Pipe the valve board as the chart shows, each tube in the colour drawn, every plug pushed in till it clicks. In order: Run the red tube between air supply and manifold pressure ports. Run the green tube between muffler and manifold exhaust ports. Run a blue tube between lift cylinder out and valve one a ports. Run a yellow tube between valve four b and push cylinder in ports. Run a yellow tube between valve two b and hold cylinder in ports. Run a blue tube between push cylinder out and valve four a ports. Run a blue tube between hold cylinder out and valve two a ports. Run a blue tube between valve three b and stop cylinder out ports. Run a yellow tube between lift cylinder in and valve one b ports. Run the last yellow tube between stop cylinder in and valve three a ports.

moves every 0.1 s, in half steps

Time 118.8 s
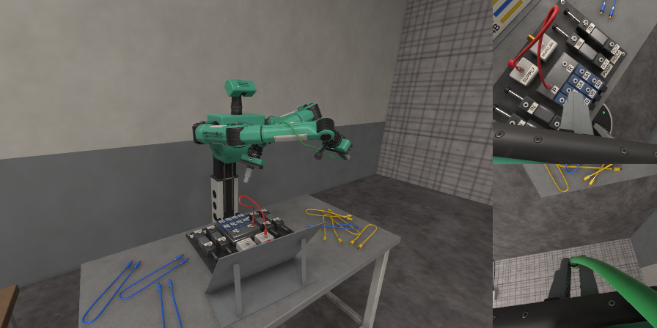C516 R612565498565563542445500584012e490543507 L501604515472593475414487550000e589523578

hold
hold
hold
hold
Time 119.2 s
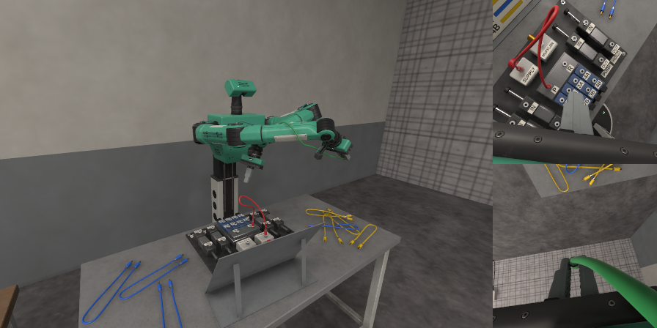C516 R612565498565563542445500584012e490543507 L501604515472593475414487550000e589523578

hold
hold
hold
hold
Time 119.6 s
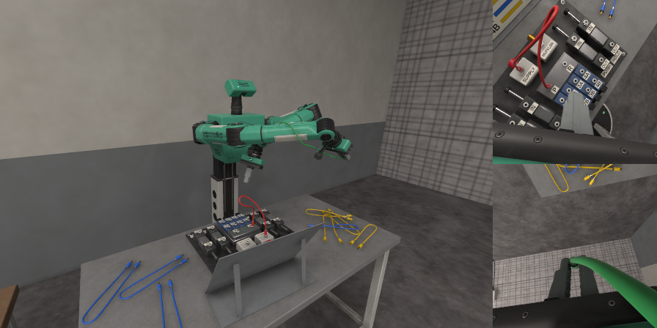C516 R612565498565563542445500584012e490543507 L501604515472593475414487550000e589523578

hold
hold
hold
hold
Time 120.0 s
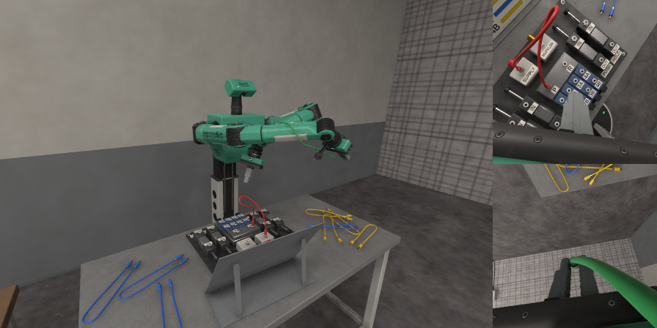C516 R612565498565563542445500584012e490543507 L501604515472593475414487550000e589523578

hold
hold
hold
hold
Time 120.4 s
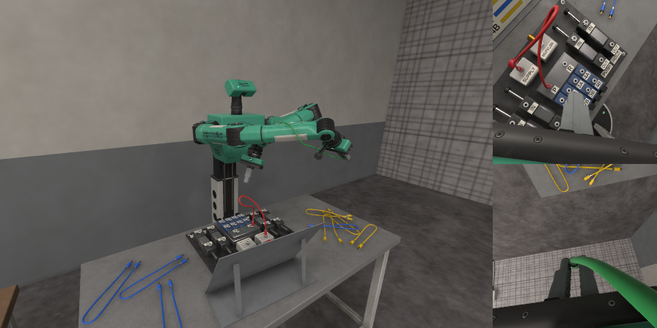C516 R612565498565563542445500584012e490543507 L501604515472593475414487550000e589523578

hold
hold
hold
hold
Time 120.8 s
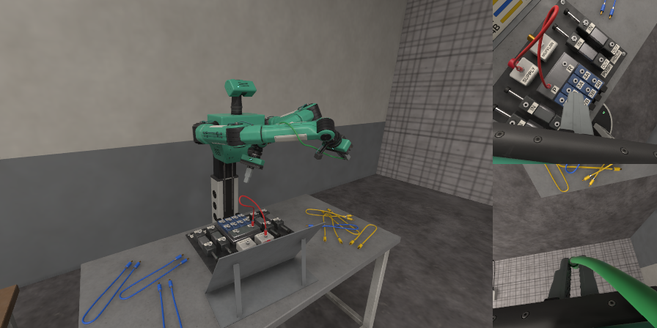C516 R612565498565563542445500584012e490543507 L501604515472593475414487550000e589523578

hold
hold
hold
hold
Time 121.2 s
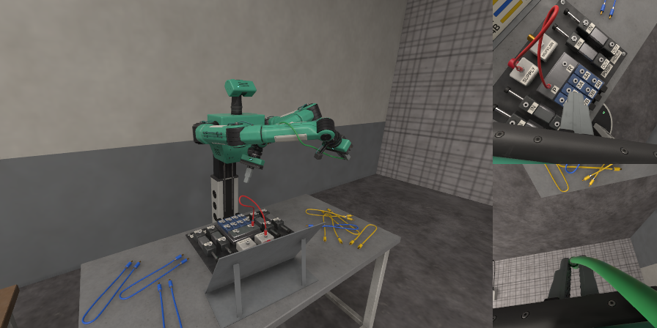C516 R612565498565563542445500584012e490543507 L501604515472593475414487550000e589523578

hold
hold
hold
hold
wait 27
